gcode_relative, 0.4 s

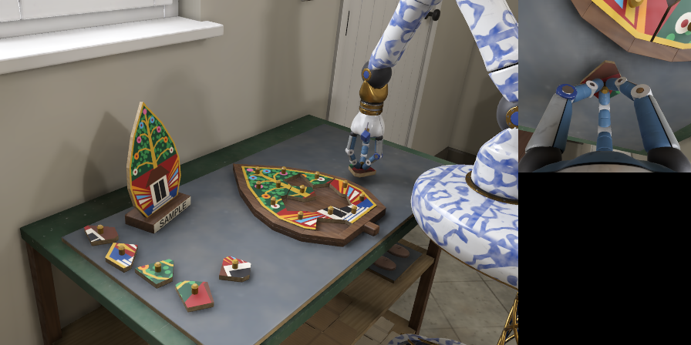R 428 -54 64, -1 0 -100, 100 -8 -1, 7, tips 0 -11 146, 10 5 147, -11 6 147. Base. Camera -149 1094 653, 56 -69 -45, -75 -65 6

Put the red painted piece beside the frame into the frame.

G91 G1 X0.1 Y0.0 Z10.0 A0.0 B0.0 C0.0 S0.0
